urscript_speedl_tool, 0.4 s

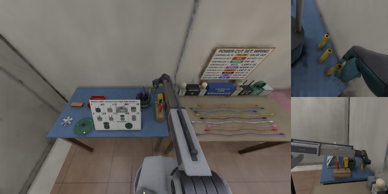R 112 805 825, 0 100 0, -65 0 76, 0, tips 16 33 122, 16 63 122, 7 34 79, -8 29 71, -17 31 64. Base. Camera 893, 0 77 64, 100 0 0

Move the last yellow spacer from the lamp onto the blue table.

speedl(in_tool([0.000, 0.000, 0.000, 0.00, 0.00, 0.00]), a=5)
rq_move(240)
set_thumb([-0.001, -0.014, 0.000])
set_index([0.000, 0.013, 0.000])
set_middle([0.000, 0.000, 0.000])
set_ring([0.000, 0.000, 0.000])
set_little([0.000, 0.000, 0.000])
set_base([0.000, 0.000, 0.000])
